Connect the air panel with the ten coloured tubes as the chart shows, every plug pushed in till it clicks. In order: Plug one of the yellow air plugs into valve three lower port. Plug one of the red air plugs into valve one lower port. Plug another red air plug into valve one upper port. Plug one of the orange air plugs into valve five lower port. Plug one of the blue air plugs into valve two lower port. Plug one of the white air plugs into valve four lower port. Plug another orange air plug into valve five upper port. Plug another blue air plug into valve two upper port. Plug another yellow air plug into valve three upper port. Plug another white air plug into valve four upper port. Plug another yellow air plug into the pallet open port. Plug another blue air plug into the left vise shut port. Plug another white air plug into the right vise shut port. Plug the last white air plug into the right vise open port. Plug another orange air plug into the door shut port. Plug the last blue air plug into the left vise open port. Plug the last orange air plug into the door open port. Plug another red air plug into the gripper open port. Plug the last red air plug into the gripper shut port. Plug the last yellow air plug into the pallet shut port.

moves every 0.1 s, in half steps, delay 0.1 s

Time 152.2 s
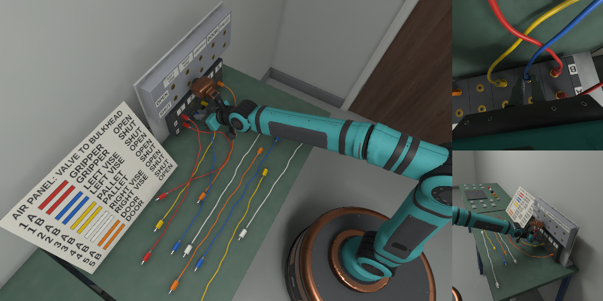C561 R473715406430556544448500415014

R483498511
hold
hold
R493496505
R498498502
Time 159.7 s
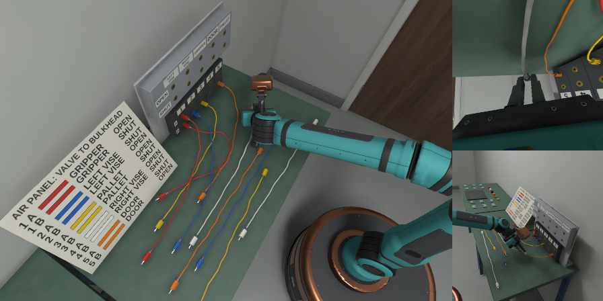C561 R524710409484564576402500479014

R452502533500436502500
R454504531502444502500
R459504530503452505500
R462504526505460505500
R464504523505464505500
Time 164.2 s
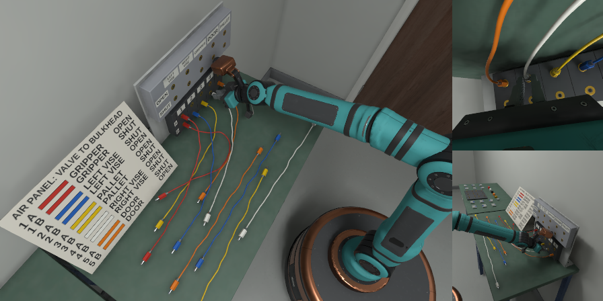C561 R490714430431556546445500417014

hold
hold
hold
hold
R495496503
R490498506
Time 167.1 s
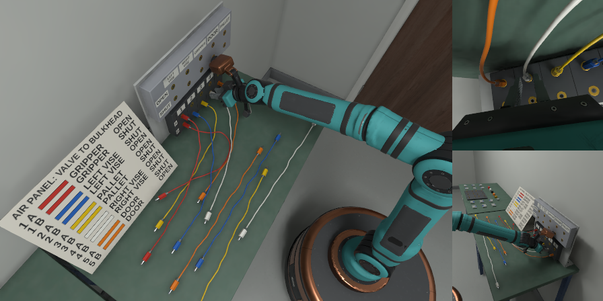C561 R489714432431556546445500417023

R508476493
R516464483500504500500
R525464469498510498500
R530472457497516495500
R531480451495520495500
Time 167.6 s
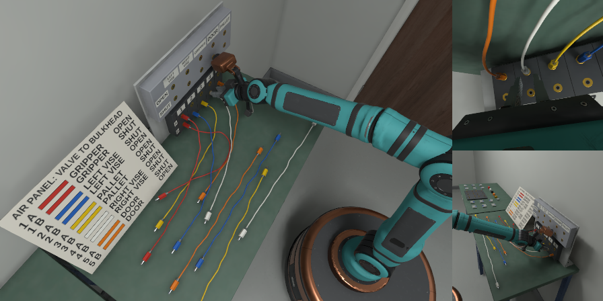C561 R492709428432556548442500419023

R529486451493522494500
R529488451493524494500
R530492447493526494500
R533492444495528495500
R536492436495534495500
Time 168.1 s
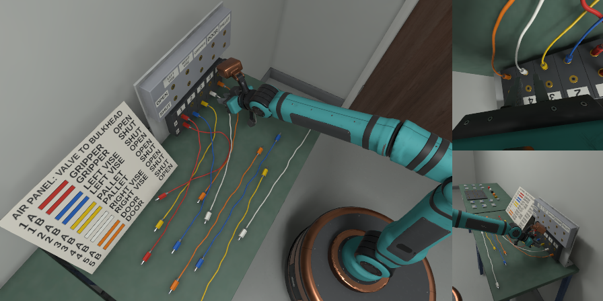C561 R498707416444561556428499431023

R541494425495542495500
R545494416493550494500
R548494408495558497500
R554496401497564497500
R555500397498568498500
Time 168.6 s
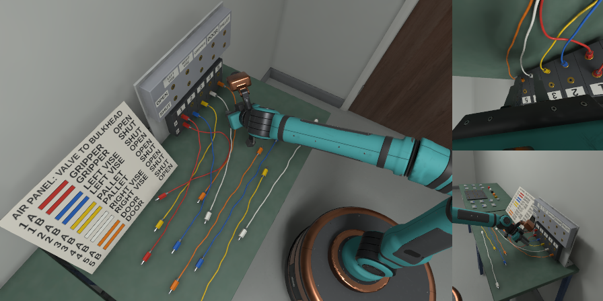C561 R508706398470565570408499461023

R555502399500570498500
R552504403500570498500
R551506405500570498500
R550508413501566496500
R549510425501562496500
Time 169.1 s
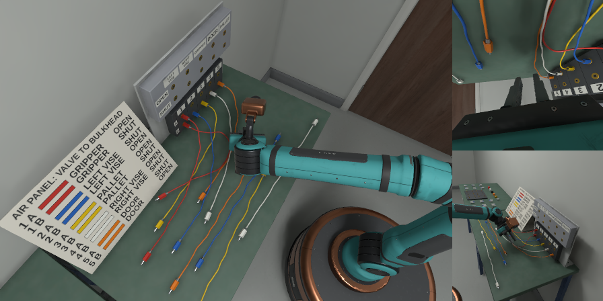C561 R520707376510564576401498514023

R548516449501554496500
R548522469501544496500
R539522492498528498500
R529520506498516498500
R516512512
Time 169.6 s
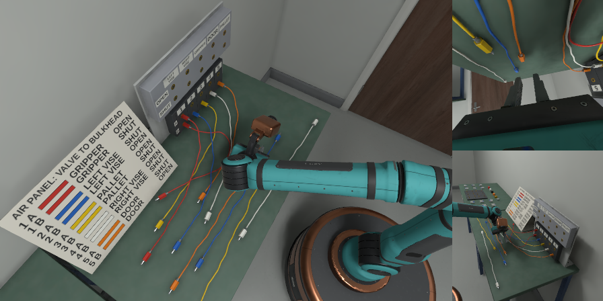C561 R529711367536563569412499547023

R509506508
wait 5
R502498500
hold
hold
R507516508505504497500
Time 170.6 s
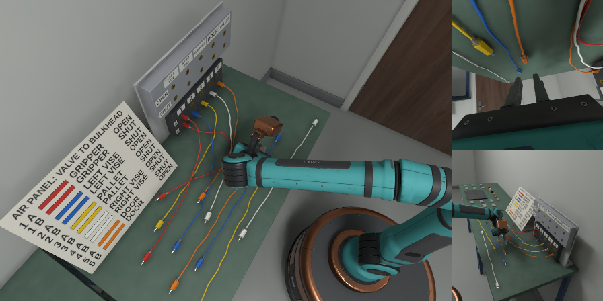C561 R530712369538563568412500548023

R509534514509506496500
R509550516512508492500
R509552514510506494500
R506544510507504495500
R505532505
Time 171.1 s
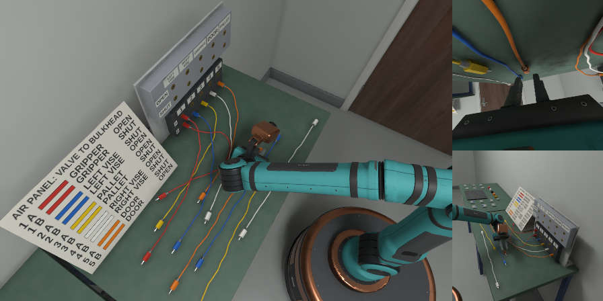C561 R532722372543556571415500552023

R504516501
R502506498500500500477
hold
hold
hold
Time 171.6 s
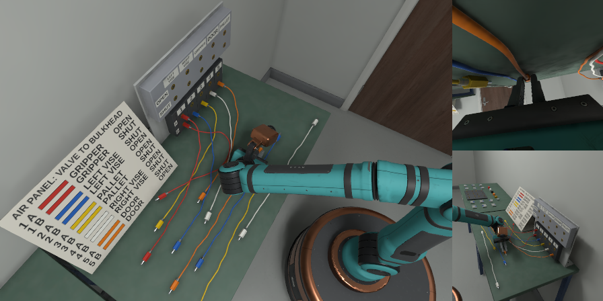C561 R532725372544555571415500553014

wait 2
R501470504500496500500
R499442512498490502500
R495420534495474503500
R488418557495456505500
R481432578493440505500
R477448587493432505500
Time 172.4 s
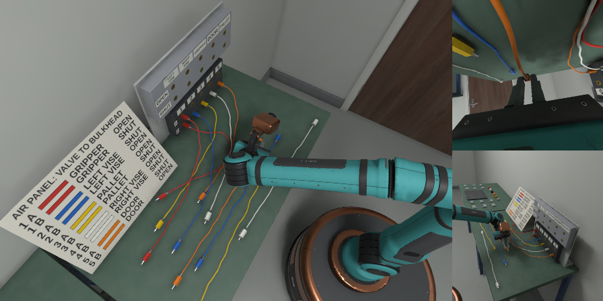C561 R530711379529558576407501536014

R476464591493428503500
R474472591495426503500
R474476593495426503500
R474478593495426503500
R475482589497434503500
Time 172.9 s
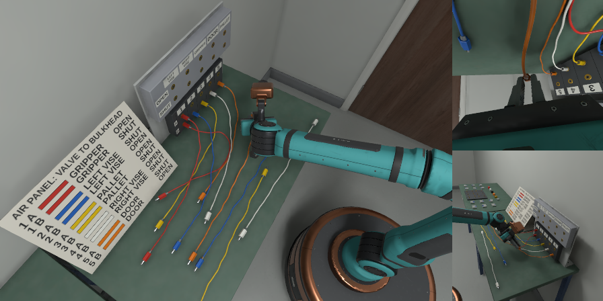C561 R524704400485564576402501481014

R474484582501440504500
R476486575503448503500
R477490567505456503500
R479492561505462505500
R480492557505464505500
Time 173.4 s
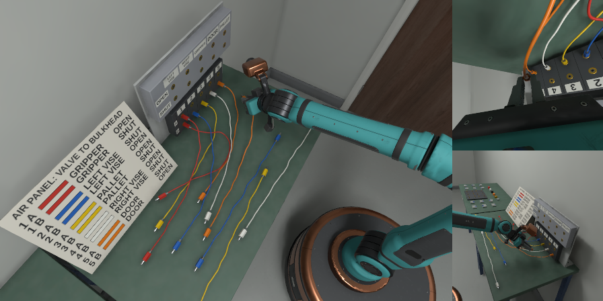C561 R518702417455563563419500441014

R480492555505468505500
R478494553505470505500
R474494556507470506500
R467498558507470508500
R461500557507474508500
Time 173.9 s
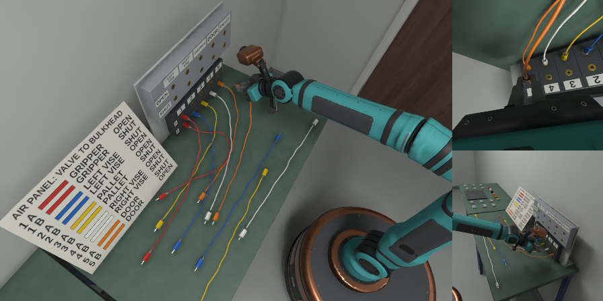C561 R512701430438559551436500423014

R456502552505480505500
R461502539503488503500
R468502526502494502500
R479500512
R491498504500498500500
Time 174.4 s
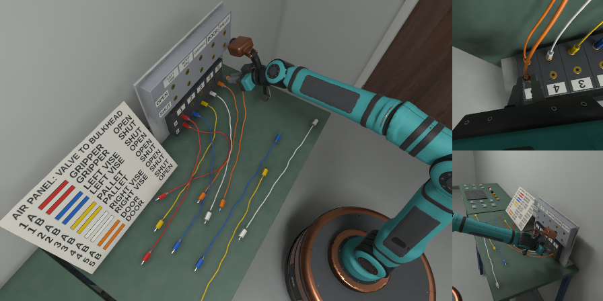C561 R504702441430556545446500416014

R498498500
hold
hold
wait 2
R499496496
hold
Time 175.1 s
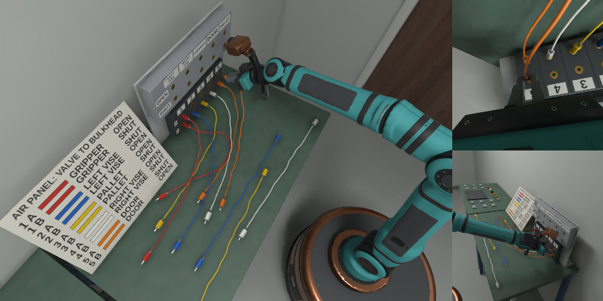C561 R503702441430556544446500416014

hold
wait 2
R491496502
R484496507502498502500
R479498510
R484498509
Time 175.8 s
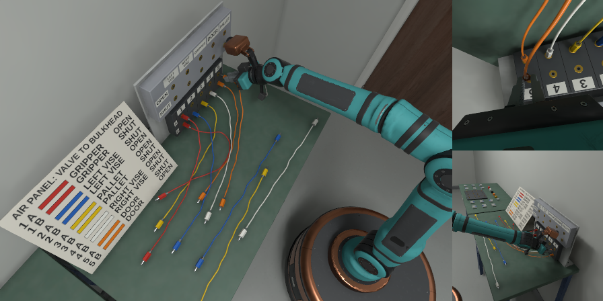C561 R501702442430556544447500415014

R489496506
R491496504
hold
hold
hold
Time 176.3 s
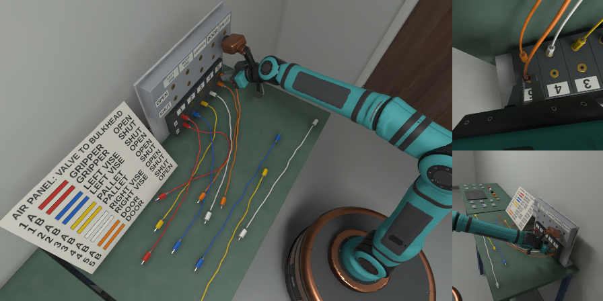C561 R498702443429555544447500415014

R493498503
R489498506
R484498509
R484498509
R481498510
R481498510
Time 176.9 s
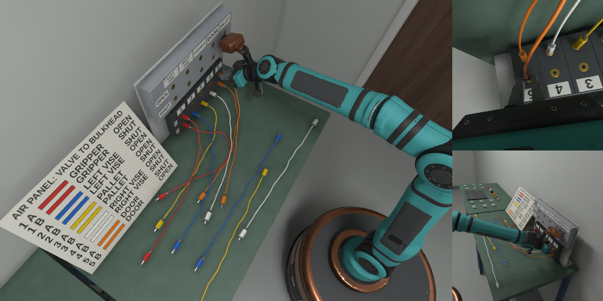C561 R497702444430556544447500415014

hold
hold
R493498503
R498498500
R500498498
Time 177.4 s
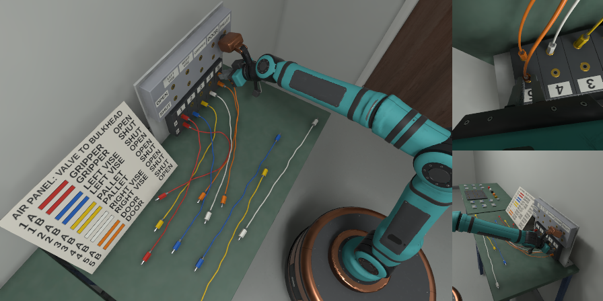C561 R496702444430556544447500415014

hold
hold
R500496498
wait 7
R502496498500500500510
R502496498500500500509
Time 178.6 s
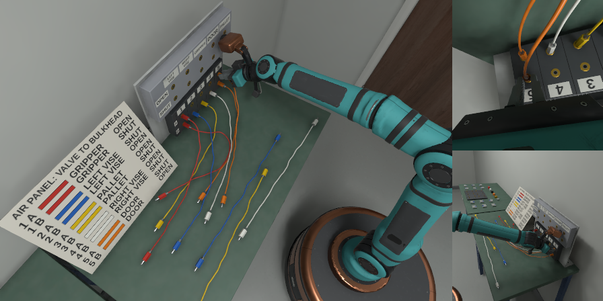C561 R496702444429555544447500415014

hold
R503488495
R508474491
R522464476500506500500
R538464459498518498500
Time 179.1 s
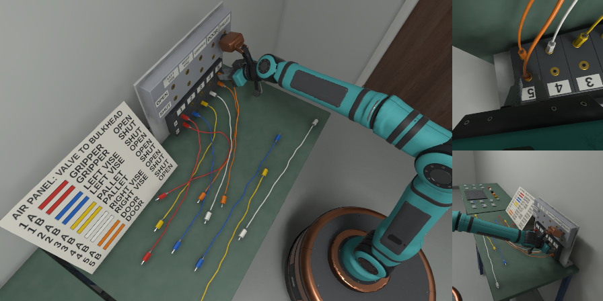C561 R497700444429556544447500415023

R545474444495526495500
R546486438495532493500
R544496440493534492500
R544500440495536495500
R544500440495536495500
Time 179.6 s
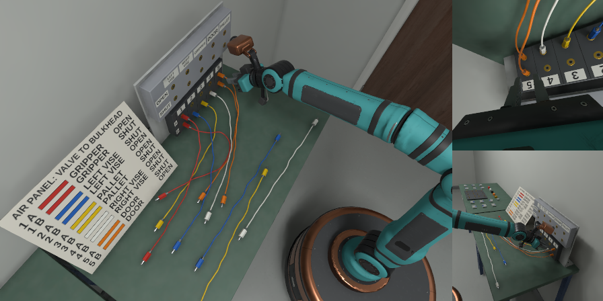C561 R507696431443560556430499429023

R542504437495538495500
R547508434495544495500
R551508427495548497500
R557510418495554497500
R560512411497562497500
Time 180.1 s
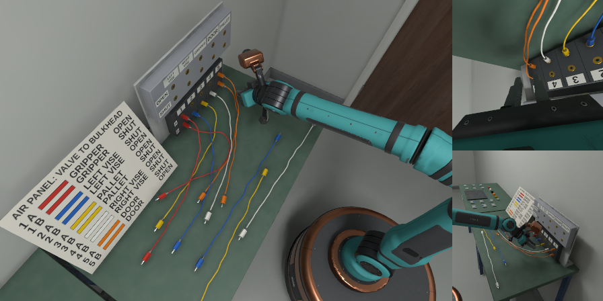C561 R517698416465564569411499455023

R563518407498568498500
R565520406500570498500
R565522408500570498500
R563524409500572498500
R561526417500570498500
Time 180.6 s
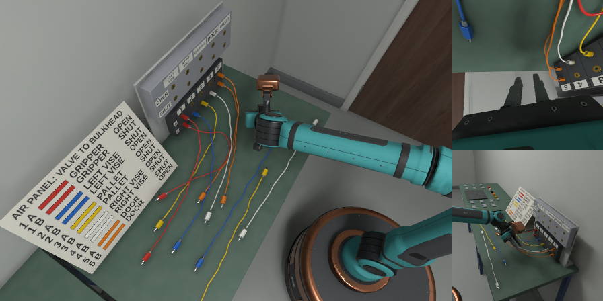C561 R532702395504564577400499506023

R559528425500566498500
R558528441501558496500
R556530461499548496500
R548530484499536496500
R538526502498522498500
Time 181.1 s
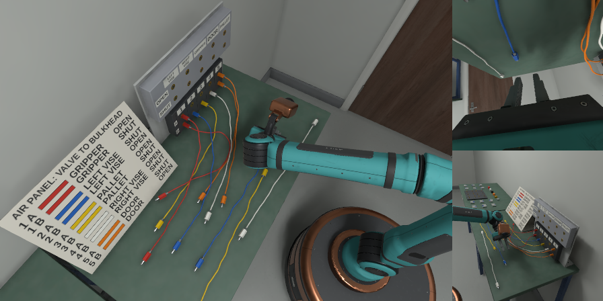C561 R544709382538562568413499549023

R525518509
R513508507
hold
hold
hold
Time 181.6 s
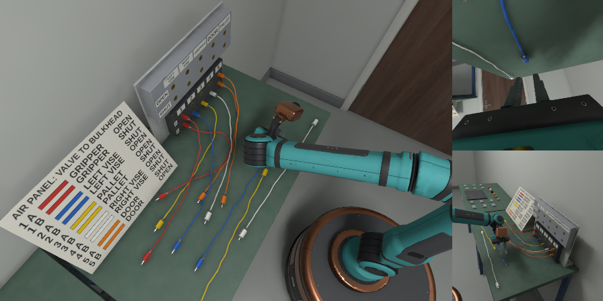C561 R548712383543562565417500555023

hold
hold
R504498501
hold
hold
R502498500
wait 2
R505516505503500497500
R508536512508498493500
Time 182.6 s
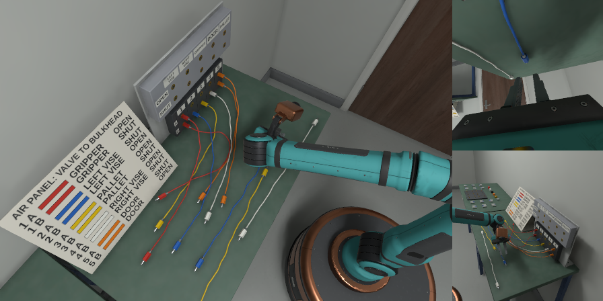C561 R548712383543562565417500555023

R509550516512498492500
R509552514511498494500
R506544510
R505532505
R502516500
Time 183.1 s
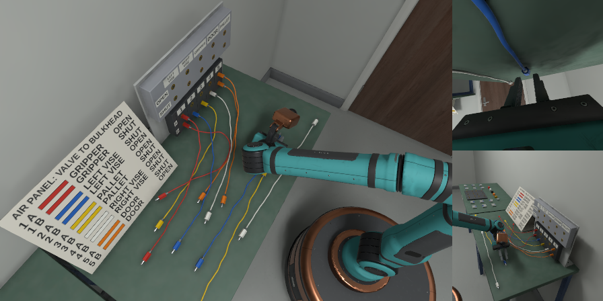C561 R550723386545556570416500554023

R502506498500500500477
hold
hold
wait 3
R500474500500496500500
R493448503500492500500
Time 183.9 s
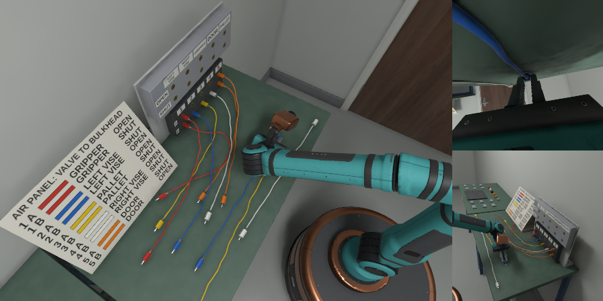C561 R550724386545556570416500554014

R474424505500476502500
R453420508498462502500
R434432512495446503500
R423450514495438503500
R417464515497432503500
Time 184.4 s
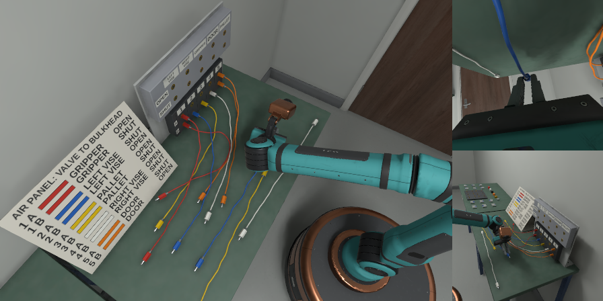C561 R540710388526558577405501531014

R415472514497432503500
R413476514498430502500
R411480514498430502500
R411482515500430502500
R409482515499432504500
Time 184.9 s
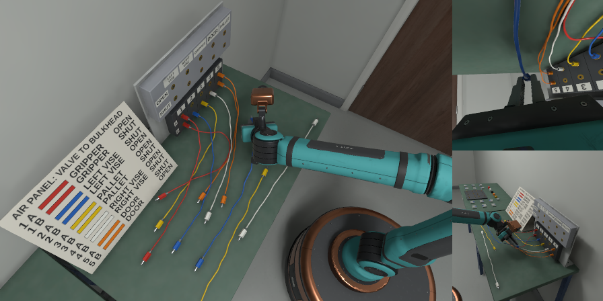C561 R520704392483560578402501478014

R404484516501432504500
R402486516501432504500
R406490517503438505500
R413490516503446505500
R420492520505456505500
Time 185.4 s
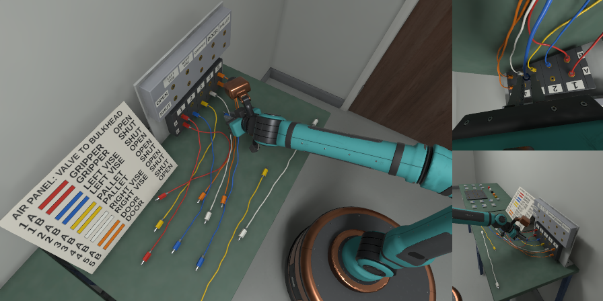C561 R499702395446559560426500433014

R426494521505464505500
R433498524503472505500
R440502524501480504500
R455504521
R468502518502494502500
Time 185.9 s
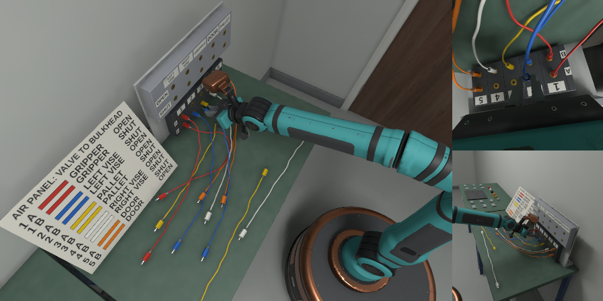C561 R482702400432557547444500417014

R481500510
hold
hold
hold
hold
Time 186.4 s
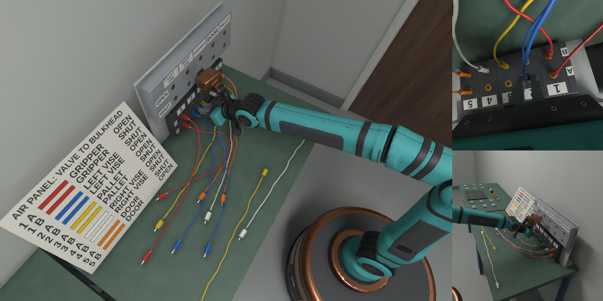C561 R479702402431556546445500417014

R500498500
R491498502498500500500
R484496507
R481496510
R483498511
R488496508
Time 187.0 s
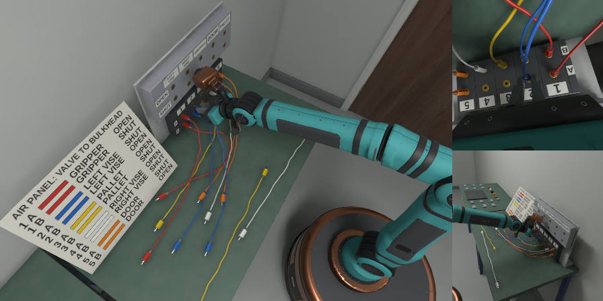C561 R476702404431557545445500417014

R493496505502500502500
R496496501
hold
hold
R493496503
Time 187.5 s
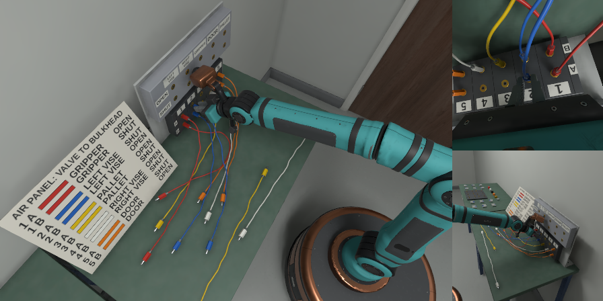C561 R475702405431556546445500417014

R489496506
R484496509
R484496509
R481496510
R481498510
